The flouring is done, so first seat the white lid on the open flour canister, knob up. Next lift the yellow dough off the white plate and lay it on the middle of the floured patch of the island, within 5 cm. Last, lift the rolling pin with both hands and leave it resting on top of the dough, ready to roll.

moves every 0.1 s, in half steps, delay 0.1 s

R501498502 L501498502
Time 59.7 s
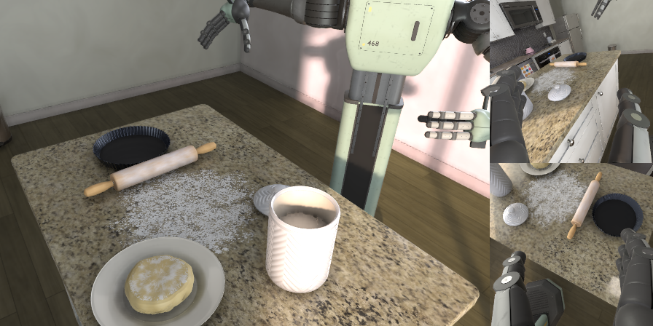C533 R488592558473573437408500539126t500425645i523574647m500574647r477574647e510575667 L616610471404507528529535589126t500576645i523426647m500426647r477426647e727620513

Rr500503499
Rr500511495
Rr500517491
Rr500521487
Rr500517489
Rr500511492
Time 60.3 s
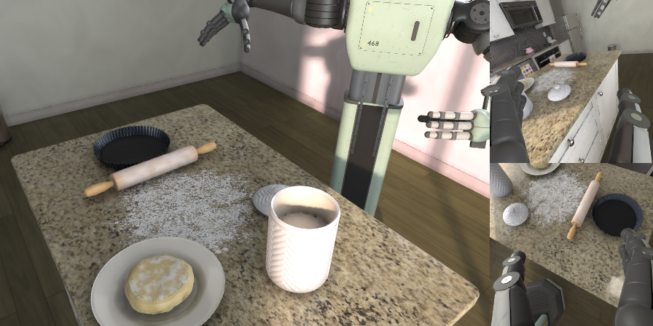C533 R488592558473573437408500539126t500425645i523574647m500574647r477592637e510575667 L616610471404507529529535589126t500576645i523426647m500426647r477426647e727620513

Rr500507494
Rr500504496
hold
hold
R502500496
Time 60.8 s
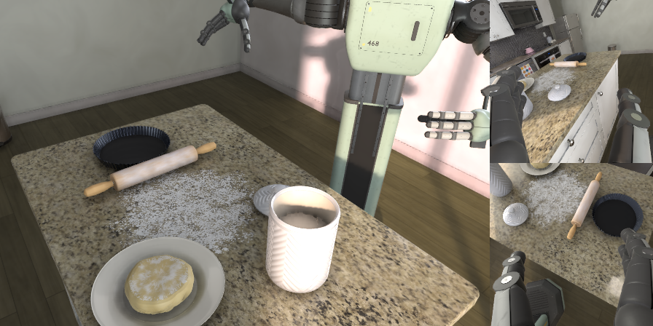C533 R488592558473573437408500539126t500424645i523574647m500574647r477602629e510575667 L616610471404507529529535589126t500576645i523426647m500426647r477426647e727620513

R501500489499498498500
R501502479499498496500
R500504469499498496500e470498470
R501506457499496496500e462498461
R502508449499496493500e455498455
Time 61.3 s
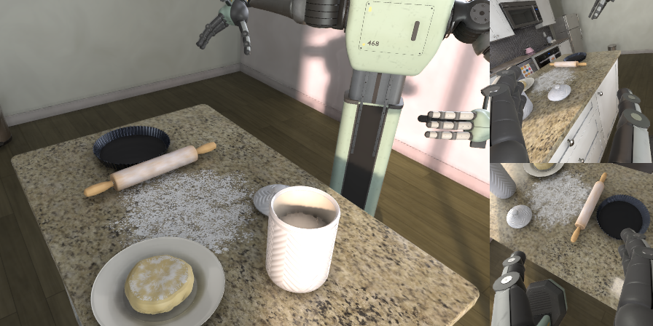C533 R488593552477573436407503538126t500424645i523574647m500574647r477602629e506574663 L616610471404507529529535589126t500576645i523426647m500426647r477426647e727620513

R503510441501496492500e451494442
R506514432501496492500e451492434
R511518426501496492500e451494429
R514522420502496493500e452492420
R521530415504496492500e453494412
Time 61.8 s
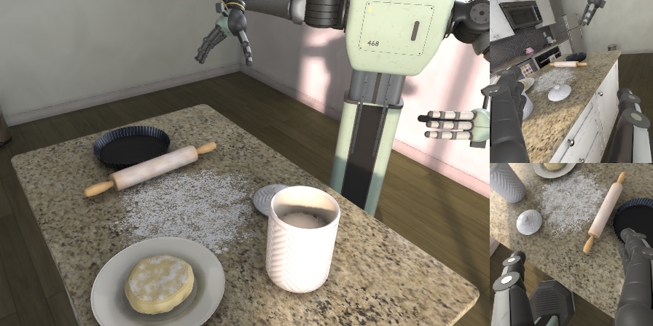C533 R490598531486576437406511534126t500424645i523574647m500574647r477602629e491572643 L616610471404507529529534589126t500576645i523426647m500426647r477426647e727620513

R527532413505496493500e455496405
R531536412505496493500
R538540408506496495500
R544544412507496496500
R548548416509496498500
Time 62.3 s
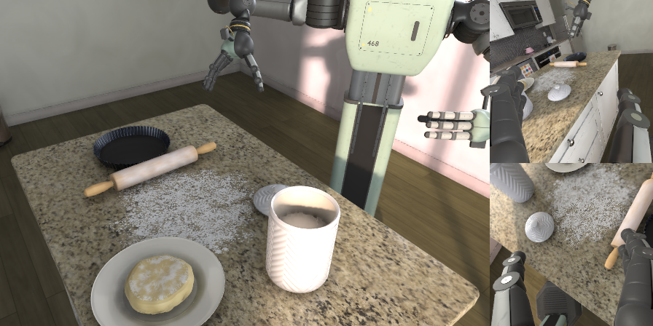C533 R498607508493580441406515531126t500424645i523574647m500574647r477602629e482571621 L616610471404507528529535589126t500576645i523426647m500426647r477426647e728620513

R551550421510498500500e492496387
R554550424508498501500e500494391
R556550430508498504500e507494393
R555550438507498505500e514496400
R555546444505498506500
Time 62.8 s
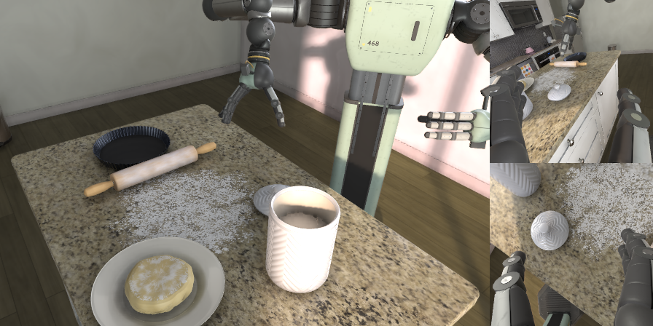C533 R512622487494585448405511530126t500424645i523574647m500574647r477602629e481570591 L616611471404507529529534589126t500576645i523426647m500426647r477426647e728620513

R553546451506498508500
R549542459506498508500e524500420
R544536466504498507500e525496433
R539530472502498506500
R535526479502498506500
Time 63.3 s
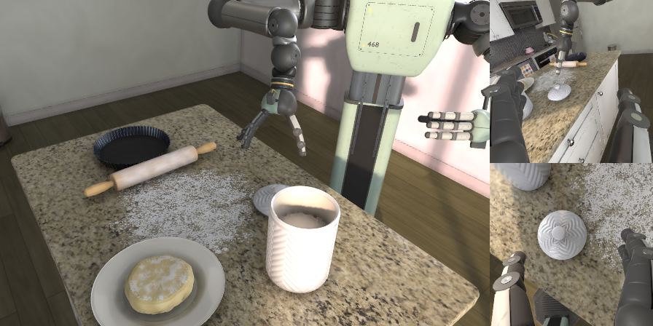C533 R526635474489587453404503528126t500424645i523574647m500574647r477602629e488570566 L616610471404507529529534589126t500576645i523426647m500426647r477426647e728621513

R526520484501498504500
R521516488500498503500
R513510494500500503500
R507504499
hold
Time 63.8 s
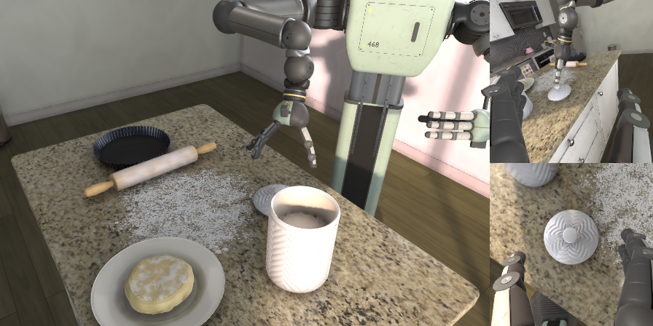C533 R531639471487587453404500527126t500424645i523574647m500574647r477602629e491571559 L616610471404507529529535589126t500576645i523426647m500426647r477426647e728620513

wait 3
R500498503
R500496503
R501496504
hold
R500498503
hold
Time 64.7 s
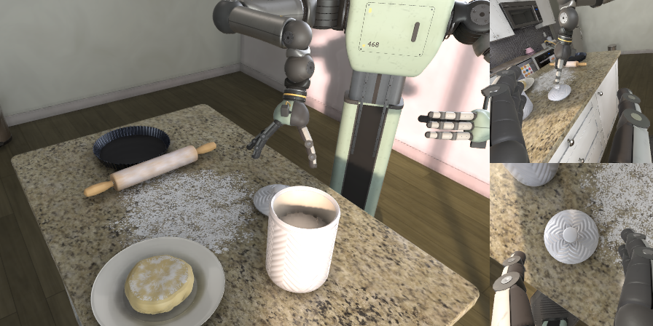C533 R531639471487587453404500527126t500424645i523574647m500574647r477602629e491571559 L616610471404507529529535589126t500576645i523426647m500426647r477426647e728620513

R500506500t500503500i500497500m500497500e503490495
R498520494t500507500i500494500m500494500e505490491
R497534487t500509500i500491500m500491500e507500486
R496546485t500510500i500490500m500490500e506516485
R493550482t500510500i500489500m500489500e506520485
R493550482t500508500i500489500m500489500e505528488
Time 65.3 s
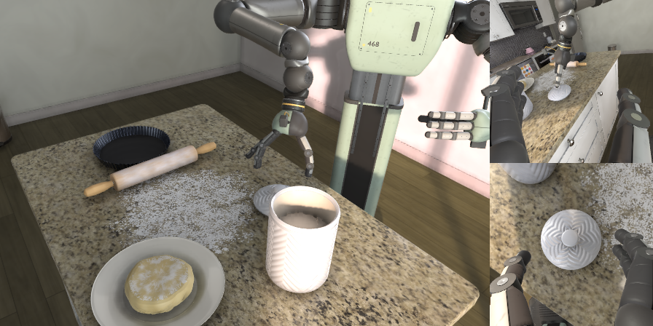C533 R530646469487588454404500528113t500434645i523564647m500564647r477602629e492571558 L616610471404507529529535589126t500576645i523426647m500426647r477426647e728620513

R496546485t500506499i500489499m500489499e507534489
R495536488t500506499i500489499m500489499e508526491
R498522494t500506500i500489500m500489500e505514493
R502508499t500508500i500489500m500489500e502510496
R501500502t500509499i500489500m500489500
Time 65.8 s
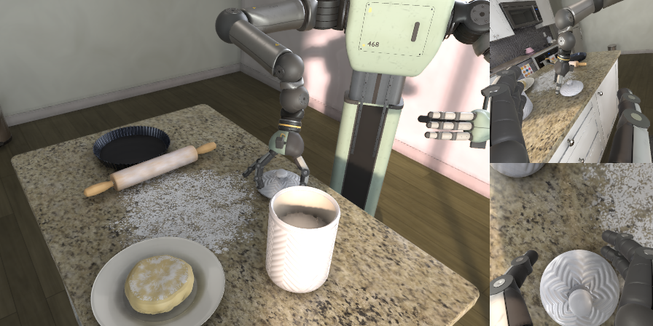C533 R529657464487587453404500527084t500444645i523546646m500546646r477602629e493577555 L616610471404507529529535589126t500576645i523426647m500426647r477426647e728620513

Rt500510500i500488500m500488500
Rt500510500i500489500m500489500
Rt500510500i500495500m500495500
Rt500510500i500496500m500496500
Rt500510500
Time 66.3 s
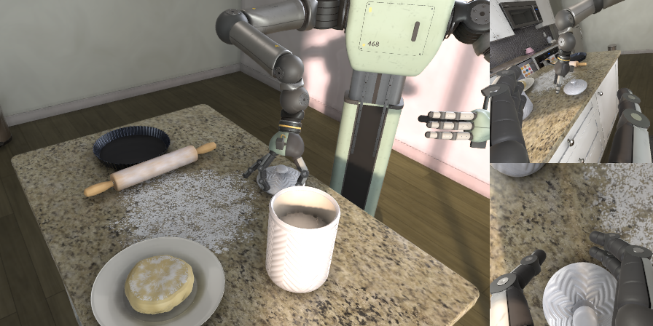C533 R529657464487587453404500527059t500456645i523532646m500532646r477602629e493577555 L616610471404507529529535589126t500576645i523426647m500426647r477426647e728620513

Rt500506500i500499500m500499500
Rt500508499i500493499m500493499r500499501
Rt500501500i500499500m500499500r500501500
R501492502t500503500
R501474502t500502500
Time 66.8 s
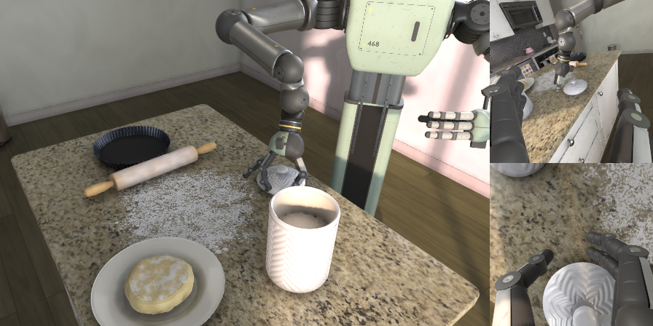C533 R529657464487587453404500527044t500466645i523528646m500528646r477603629e493577555 L616610471404507529529535589126t500576645i523426647m500426647r477426647e728620513

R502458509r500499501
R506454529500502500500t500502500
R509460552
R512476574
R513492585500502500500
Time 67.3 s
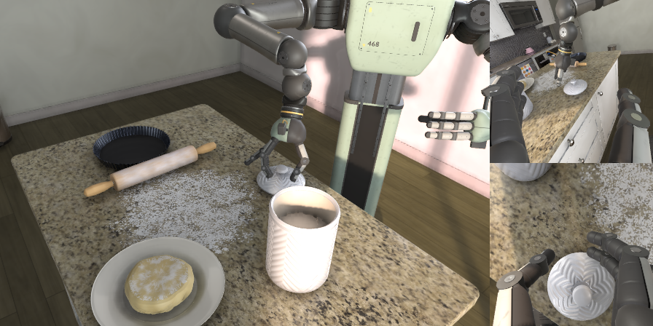C533 R530648470486587453404500528044t500468645i523529646m500529646r477603629e491574559 L616610471404507529529535589126t500576645i523426647m500426647r477426647e728620513

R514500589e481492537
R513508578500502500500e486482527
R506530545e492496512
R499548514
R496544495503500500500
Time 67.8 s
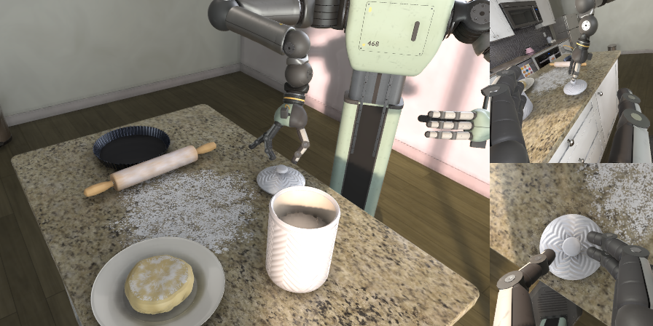C533 R533652489486587453404500530043t500468645i523529646m500529646r477603629e487573568 L616610471404507529529535589126t500576645i523426647m500426647r477426647e728620513

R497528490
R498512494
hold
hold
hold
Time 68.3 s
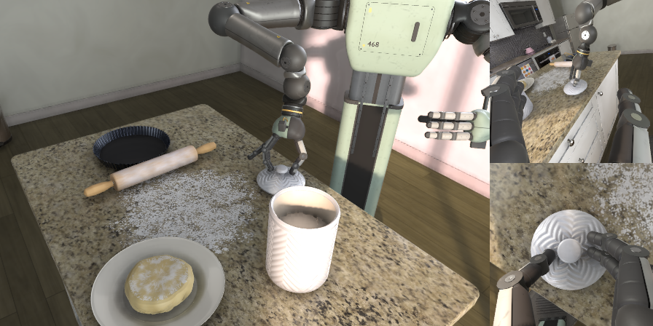C533 R532658488485588454405500530043t500468645i523529646m500529646r477603629e487575567 L616610471404507529529534589126t500576645i523426647m500426647r477426647e728620513

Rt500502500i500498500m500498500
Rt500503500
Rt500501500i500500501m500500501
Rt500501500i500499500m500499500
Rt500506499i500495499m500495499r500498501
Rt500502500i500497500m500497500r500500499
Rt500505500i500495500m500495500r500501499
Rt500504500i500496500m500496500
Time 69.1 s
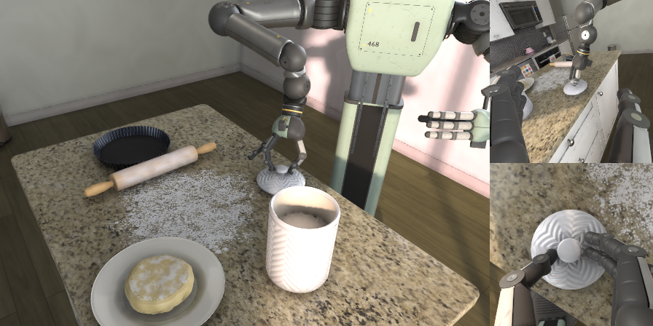C533 R532657488485588454405500530035t500473645i523526646m500526646r477601630e487575567 L616610471404507529529535589126t500576645i523426647m500426647r477426647e728620513

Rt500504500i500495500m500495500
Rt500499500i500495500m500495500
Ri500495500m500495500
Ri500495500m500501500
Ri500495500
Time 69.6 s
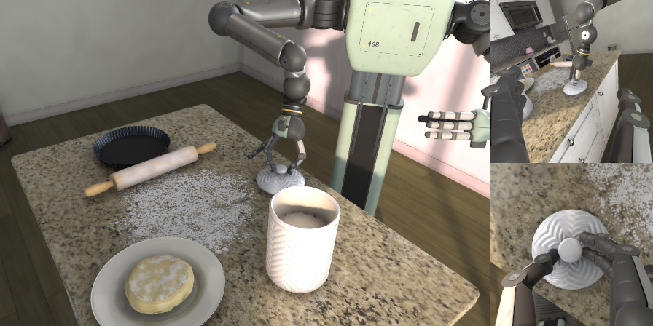C533 R532657488485588454405500530029t500474645i523519647m500521647r477603629e487575567 L616610471404507529529535589126t500576645i523426647m500426647r477426647e728620513

Ri500495500m500502500
Ri500495500
Ri500495500
Rt500503499i500498499m500497499r500499501
Rt500507498i500496498m500494498r500495504
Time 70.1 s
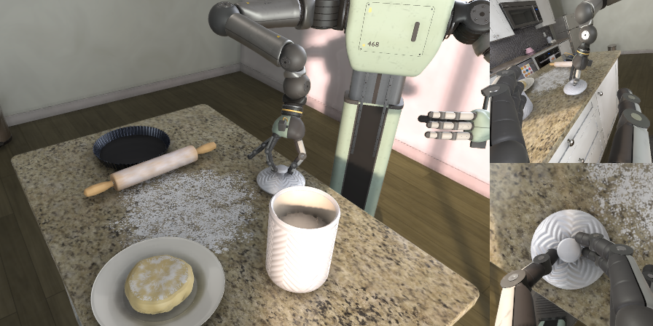C533 R532657488485588454405500530031t500473645i523513647m500522647r477603629e487575567 L616610471404507529529535589126t500576645i523426647m500426647r477426647e728620513

Rt500508498r500494505
Ri500495498m500495499r500494505
Rt500508498i500494498m500494499r500494505
Rt500510497i500492497m500493498r500494505
Rr500493505
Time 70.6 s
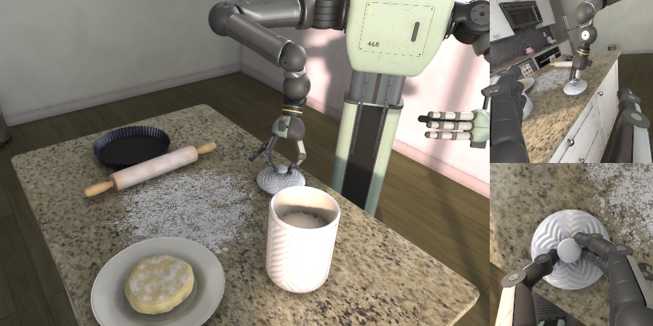C533 R532658488485588454405500530026t500475644i523513646m500519646r477596634e487575567 L616610471404507529529535589126t500576645i523426647m500426647r477426647e728620513

R501492502t500511497i500492497m500492498r500493505
R501472502
R503448497499498498500i500491497r500496503
R503426487499496498500t500512497i500490496m500490497r500498501
R504412473498496501500t500514496i500489496m500489496r500499500e508456485
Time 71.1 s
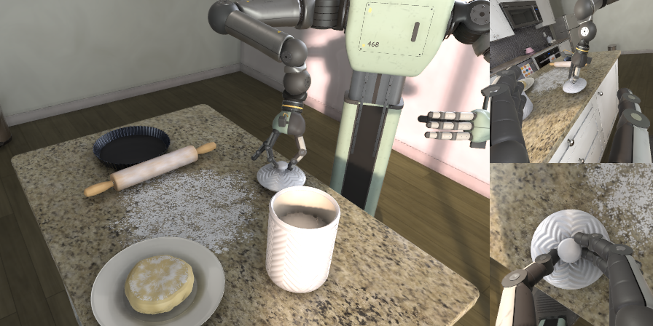C533 R532651487486588454404500529025t500476644i523513646m500519646r477588641e487571568 L616610471404507529529534589126t500576645i523426647m500426647r477426647e728620513

R505408456498496501500t500515495i500488495m500488496r500501499e518438472
R508410447500496500500e523428471
R507412445500496500500t500514495e527428473
R505412444497496500500e531428474
R504412442497494500500e532440473
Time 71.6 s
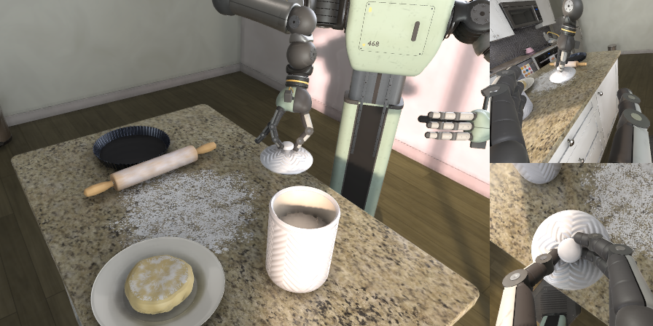C533 R533627474488587453403500525024t500476644i523512646m500519646r477584643e493553561 L616610471404507529529534589126t500576645i523426647m500426647r477426647e728620513

R504416439
R508426431498496501500
R507438421498494501500
R507454414
R507466408497496500500
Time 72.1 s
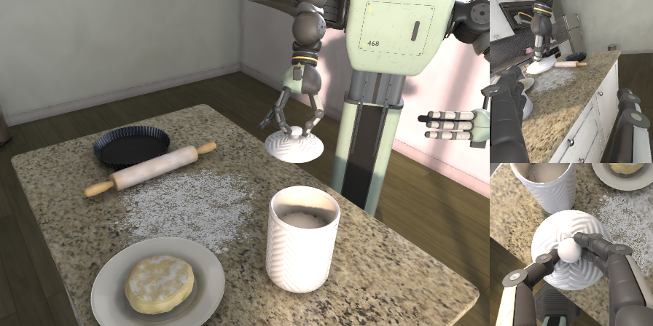C533 R534608454490587452402500520024t500476644i523512646m500519646r477584643e504544550 L616610471404507529529535589126t500576645i523426647m500426647r477426647e728620513

R507482411498496501500
R506492420498496501500 L501498504
R504496437
R501496457497498500500
R502496483
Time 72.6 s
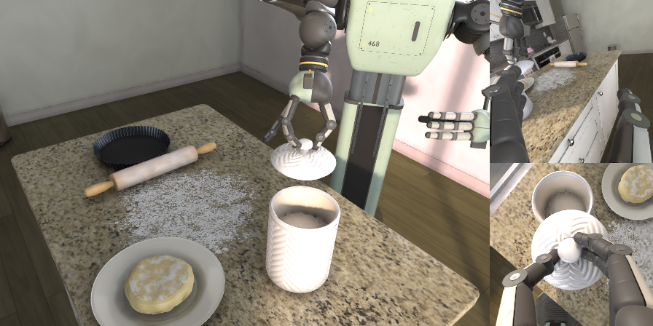C533 R536605433491587451402500517024t500476644i523512646m500519646r477584643e516544538 L616611471404507529529534589126t500576645i523426647m500426647r477426647e728620513

hold
hold
R498496504
R497498497
R496502477500500503500
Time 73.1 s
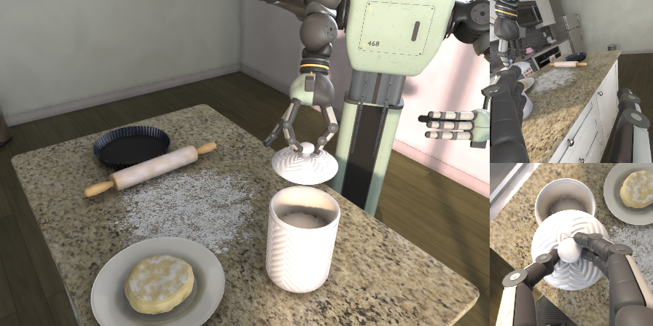C533 R537605430492587451401500517024t500476644i523512646m500519646r477584643e518544536 L616610471404507529529535589126t500576645i523426647m500426647r477426647e728620513

R491506455501500507500
R489512434502500509500
R487516425502500509500e619520430
R489512436501500507500e621526439
R490502454498500507500e607538453
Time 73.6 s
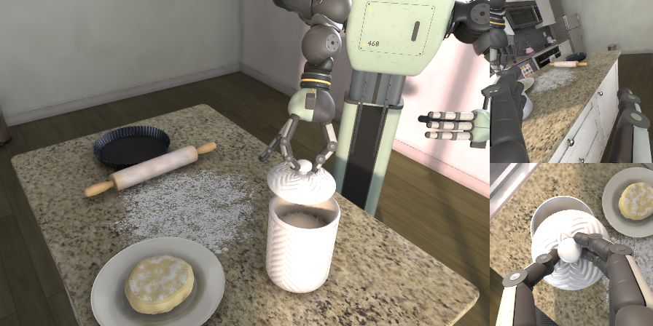C533 R534609414487587453402494516024t500476644i523512646m500519646r477584643e541548522 L616611471404507529529534589126t500576645i523426647m500426647r477426647e728620513

R492502468499500506500e606556459
R503500482498500504500
R516502494
R512508505
R508508509
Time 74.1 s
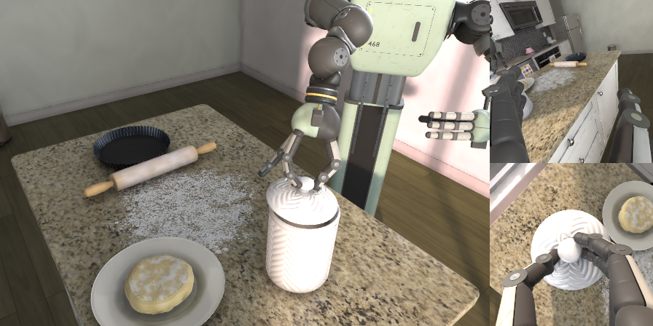C533 R535611406484587453402491516024t500476644i523512646m500519646r477584643e555555517 L616610471404506529529535589126t500576645i523426647m500426647r477426647e728620513

R505504509499500498500
R502504509499500496500
R502506509498500494500
R499506508499500493500
R498508507501500492500
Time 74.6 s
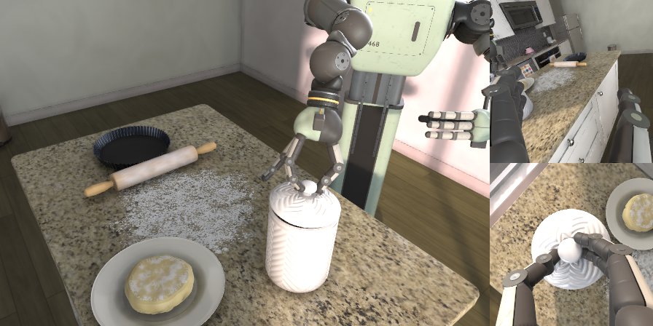C533 R536613407486587452402493517024t500477644i523512646m500519646r477584643e553555518 L616610471404507529529535589126t500576645i523426647m500426647r477426647e728620513

R498510507498500491500
R501510507498498494500t500513496m500487495e484504503
R501514507501498494500e493510498
Re506512498
R505514506
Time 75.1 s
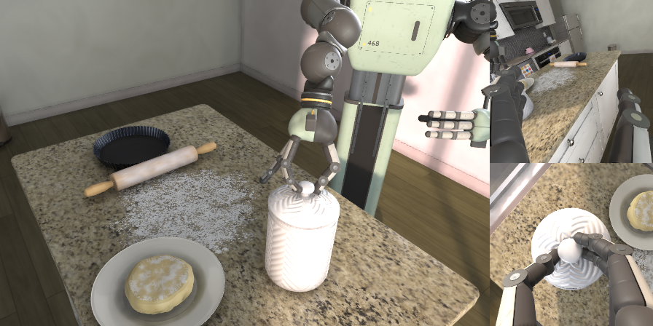C533 R534613407491587451401499517024t500477644i523512646m500519646r477584643e550555518 L616610471404507528529535589126t500576645i523426647m500426647r477426647e728620513

Ri500490497
hold
hold
hold
hold
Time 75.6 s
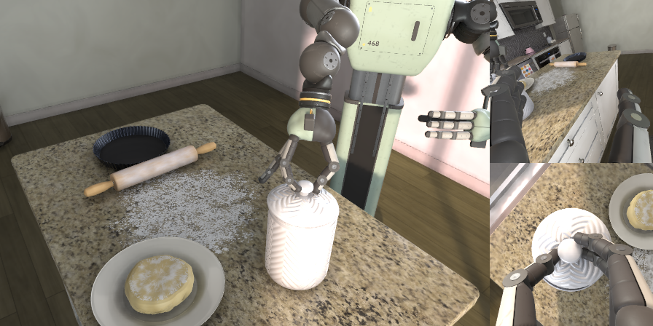C533 R534613407491587451401499517024t500477644i523512646m500519645r477584643e549555518 L616610471404507529529535589126t500576645i523426647m500426647r477426647e728620513

hold
hold
hold
hold
hold
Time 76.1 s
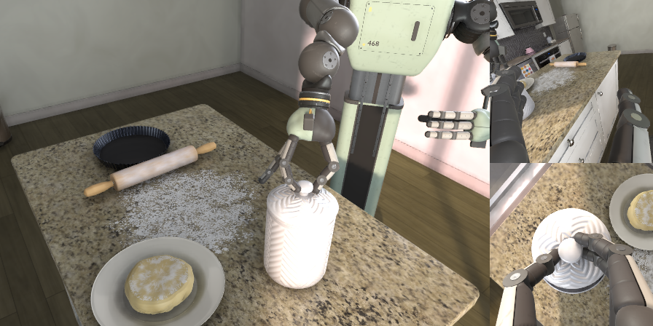C533 R534613407491587451401500517024t500477644i523513646m500519646r477584643e549555518 L616610471404507529529535589126t500576645i523426647m500426647r477426647e728620513

Ri500488495
hold
hold
hold
R513518503
